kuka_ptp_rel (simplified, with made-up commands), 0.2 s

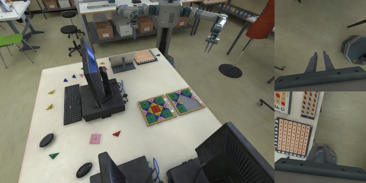R joints 98 73 -89 119 -84 96 -76, 481 -419 177, 0 0 -100, -84 -54 0, 26. L joints 91 64 -89 93 90 -91 -1, 601 479 128, 1 0 -100, -49 -87 -1, 26. Torso joints 589. Base. Camera 2045 -164 959, -64 -9 -76, -14 99 0

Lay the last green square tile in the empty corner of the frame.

R: PTP_REL {A1 -0.01, A2 0.21, A3 0.01, A4 0.05, A5 0.00, A6 -0.07, A7 -0.16}
L: PTP_REL {A1 0.10, A2 0.03, A3 0.02, A4 0.28, A5 -0.03, A6 -0.11, A7 0.25}
SET_base({forward 0.9, left -5.3, turn_left 0.12})
